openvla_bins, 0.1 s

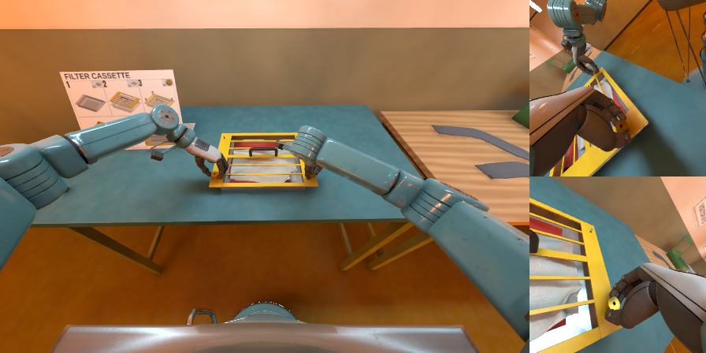R 165 -13 613, 0 64 77, 72 -53 44, 21, tips 13 26 124, 24 63 125, 6 61 125. L -172 -10 611, 0 65 76, -100 -3 3, 21, tips 14 -27 124, 24 -63 126, 6 -62 126. Base. Head 0 50. Camera 521, 0 -64 -77

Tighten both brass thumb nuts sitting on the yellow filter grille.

128 128 128 127 107 103 66 128 127 128 128 129 128 128 129 128 128 128 128 128 107 104 67 128 130 128 128 126 128 128 126 128 128 128 128 128 128
